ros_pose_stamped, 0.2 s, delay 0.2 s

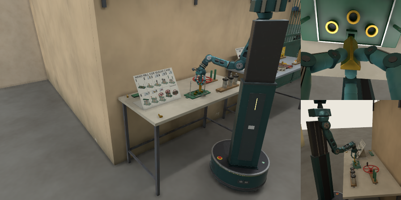R 139 419 123, -1 -2 -100, 36 -93 1, 12, tips 0 -15 151, 12 7 151, -12 7 151. Base. Camera -1749 505 797, 89 19 -41, 19 -98 -3
pose: {position: {x: 0.1391, y: 0.4186, z: 0.1226}, orientation: {x: 0.983, y: 0.185, z: -0.005, w: 0.008}}
gripper: {position: 0.0118}
thumb: {thumb_x: 0.0000, thumb_y: -0.0146, thumb_z: 0.1507}
index: {index_x: 0.0122, index_y: 0.0070, index_z: 0.1509}
middle: {middle_x: -0.0120, middle_y: 0.0070, middle_z: 0.1515}
base: {forward: 0.0000, left: 0.0000, turn_left: 0.000}

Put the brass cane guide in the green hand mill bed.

pose: {position: {x: 0.1420, y: 0.4190, z: 0.1145}, orientation: {x: 0.983, y: 0.185, z: -0.007, w: 0.003}}
gripper: {position: 0.0000}
thumb: {thumb_x: 0.0000, thumb_y: 0.0010, thumb_z: 0.1423}
index: {index_x: -0.0072, index_y: -0.0049, index_z: 0.1380}
middle: {middle_x: 0.0089, middle_y: -0.0065, middle_z: 0.1365}
base: {forward: 0.0001, left: 0.0000, turn_left: 0.000}
